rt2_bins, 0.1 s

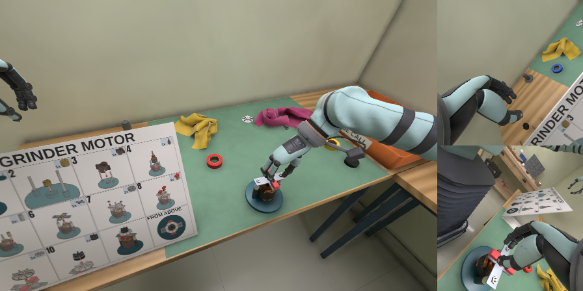R 440 -192 139, 3 -1 -100, -14 99 -1, 24, tips 13 21 105, 20 57 105, 6 58 105. L 484 307 327, 0 0 -100, -99 -12 0, 23, tips 13 -22 104, 20 -57 105, 5 -57 106. Base. Camera 175 -9 507, 72 -8 -69, -10 -100 2

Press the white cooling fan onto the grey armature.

0 130 130 133 128 128 115 181 128 128 128 128 128 128 128 128 128 128 128 128 128 128 128 183 128 128 128 128 128 128 128 128 128 128 128 128
